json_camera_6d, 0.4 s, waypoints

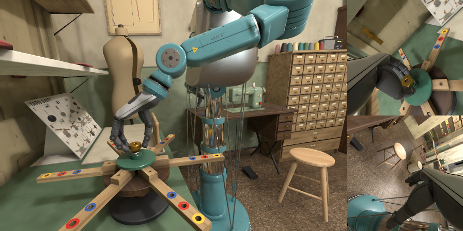R 227 -41 1176, 2 100 -5, 100 -2 2, 96, tips 15 -12 123, 21 106 124, 4 106 125. L -97 74 416, 6 97 24, 98 -10 17, 30, tips 15 -25 124, 25 -69 126, 6 -70 126. Base. Camera 329, -5 -97 -24
{"right": {"position": [0.227, -0.041, 1.176], "rotation": [-0.022, 0.047, 0.999, 1.000, -0.019, 0.023], "gripper": 0.096, "thumb": [0.015, -0.012, 0.123], "index": [0.021, 0.106, 0.124], "middle": [0.004, 0.106, 0.125]}, "left": {"position": [-0.097, 0.074, 0.416], "rotation": [-0.186, -0.224, 0.957, 0.981, -0.101, 0.167], "gripper": 0.030, "thumb": [0.015, -0.025, 0.124], "index": [0.025, -0.069, 0.126], "middle": [0.006, -0.070, 0.126]}, "base": [0.000, 0.000, 0.000]}

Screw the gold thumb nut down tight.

{"right": {"position": [0.227, -0.041, 1.176], "rotation": [-0.022, 0.047, 0.999, 1.000, -0.018, 0.023], "gripper": 0.096, "thumb": [0.015, -0.012, 0.123], "index": [0.021, 0.106, 0.124], "middle": [0.004, 0.106, 0.125]}, "left": {"position": [-0.098, 0.073, 0.414], "rotation": [-0.817, -0.089, 0.570, 0.574, -0.224, 0.787], "gripper": 0.039, "thumb": [0.015, -0.021, 0.124], "index": [0.024, -0.074, 0.126], "middle": [0.006, -0.075, 0.125]}, "base": [0.000, 0.000, 0.000]}
